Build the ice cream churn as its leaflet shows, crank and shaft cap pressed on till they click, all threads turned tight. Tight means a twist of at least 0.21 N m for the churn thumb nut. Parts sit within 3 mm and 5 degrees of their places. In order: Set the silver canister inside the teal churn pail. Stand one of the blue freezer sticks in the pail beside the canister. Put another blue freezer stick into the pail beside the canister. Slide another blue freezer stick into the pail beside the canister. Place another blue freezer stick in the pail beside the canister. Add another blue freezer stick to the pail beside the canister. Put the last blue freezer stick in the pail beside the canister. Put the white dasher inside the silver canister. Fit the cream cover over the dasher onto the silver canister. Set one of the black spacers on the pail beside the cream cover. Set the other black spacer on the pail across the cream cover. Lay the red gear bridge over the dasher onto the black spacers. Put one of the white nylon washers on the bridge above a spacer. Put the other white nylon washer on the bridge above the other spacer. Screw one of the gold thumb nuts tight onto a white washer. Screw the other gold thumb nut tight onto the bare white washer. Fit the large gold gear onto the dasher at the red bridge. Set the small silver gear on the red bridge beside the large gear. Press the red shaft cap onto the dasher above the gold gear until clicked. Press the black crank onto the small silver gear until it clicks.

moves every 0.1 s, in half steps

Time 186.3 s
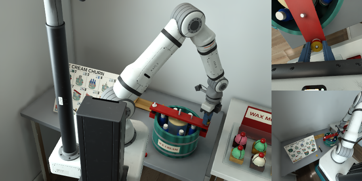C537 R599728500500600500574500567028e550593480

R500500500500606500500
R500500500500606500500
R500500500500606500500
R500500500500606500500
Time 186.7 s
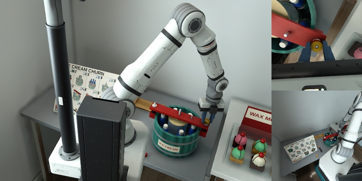C537 R600728500500600500600500495028e550594480

R500500500500606500500
R500500500500606500500
R498500499500606500500
R498500499500606500500
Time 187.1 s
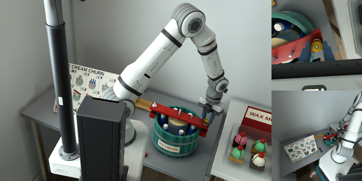C537 R600728500500600500567500426028e550594480

R499500502500606500500
R499500502500606500500
R499500502500604500500
R499500502500604500500
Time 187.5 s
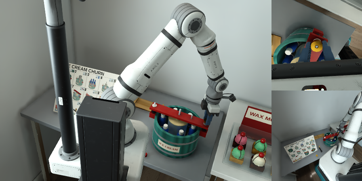C537 R600728500500600500496500400028e550594480

R499500502500606500500
R499500502500606500500
R499500502500606500500
R499500502500606500500
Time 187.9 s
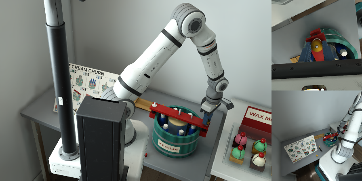C537 R600728500500600500426500432028e550594480

R499500502500606500500
R499500502500606500500
R499500502500606500500
R499500502500606500500
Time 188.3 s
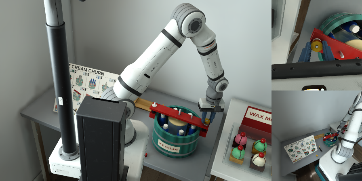C537 R600728500500600500400500504028e550594480

R499500502500606500500
R499500502500606500500
R499500502500600500510
R499500502500562500509
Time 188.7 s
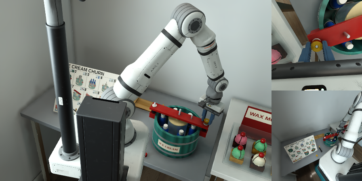C537 R600728500500600500431500573030e550594480

R500500500500522500500
hold
R500500500500494500500
R500498500500456500500
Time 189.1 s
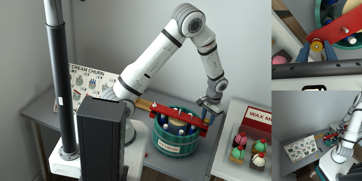C537 R600728500500600500438500578037e550594480

R500498500500416500500
R500500500500398500500
R500500500500396500500
R500500500500394500500
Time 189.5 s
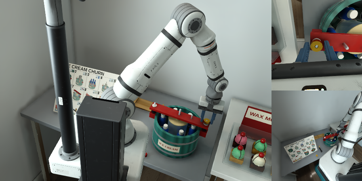C537 R600728500500600500402500521037e550594480

R500500500500394500500
R500500500500394500500
R500500500500394500500
R500500500500394500500
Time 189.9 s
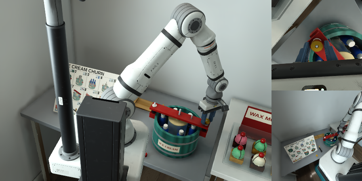C537 R600728500500600500416500445037e550594480

R498500499500394500500
R500500500500394500500
R500498500500394500500
R500498500499394502500
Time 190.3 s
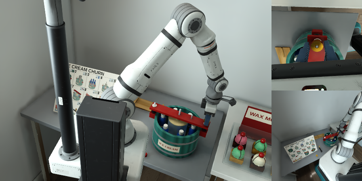C537 R600728500500600500480500402037e550594480

R500500500500394500500
R500500500500394500500
R500500500500396500500
R500500500500394500500
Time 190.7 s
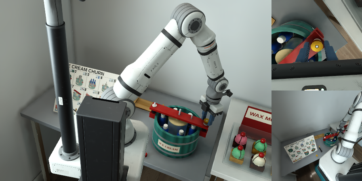C537 R599728500500600500554500416037e550594480

R500500500500394500500
R500500500500394500500
R500500500500394500500
R500500500500394500500
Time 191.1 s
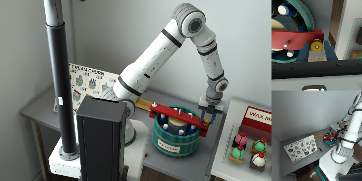C537 R599728500500600500598500480037e550594480

R500500500500394500500
R500498500500394500500
R500498500500394500500
R500500500500396500500
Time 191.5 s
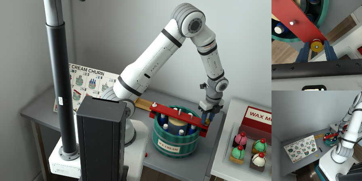C537 R599728500500600500584500555037e550594480

R500500500500396500500
R500500500500394500500
R500500500500400500500
R500500500500438500500
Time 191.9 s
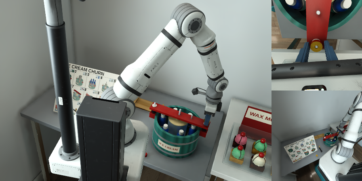C537 R599728500500600500522500597037e550594480

R500500500500478500500
hold
R500500500500500500486
hold
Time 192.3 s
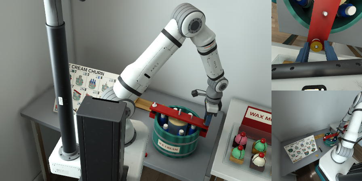C537 R599728500500600500512500599035e550594480

hold
hold
hold
hold
R500500500501544498500
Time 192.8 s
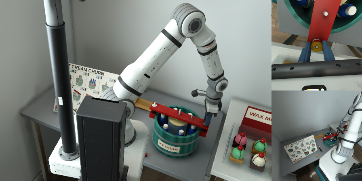C537 R599728500500600499512501599028e550594480

R500500500501588498500
R500500500500604500500
R500500500500606500500
R500500500500606500500
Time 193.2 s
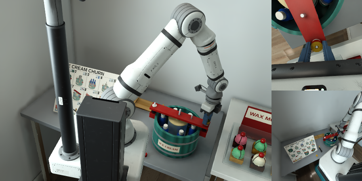C537 R599728500500600500574500567028e550594480

R500498500500606500500
R500498500500606500500
R500498500500606500500
R500500500500606500500
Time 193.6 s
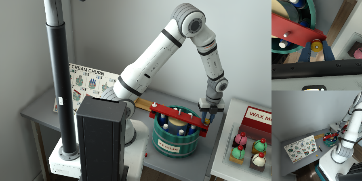C537 R600728500500600500600500496028e550594480

R498500499500606500500
R498500499500606500500
R498500499500606500500
R499498502500606500500
